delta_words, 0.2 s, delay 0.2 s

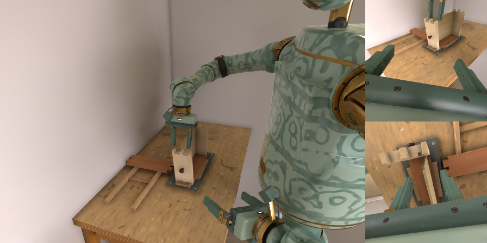R -14 458 790, -4 99 -9, -94 0 35, 50. L 106 434 465, -46 18 87, 88 26 40, 110. Base. Camera 1477, -1 42 91, 100 2 0

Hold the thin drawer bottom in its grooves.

R up 42 away 1 tipaway 0 B500500500
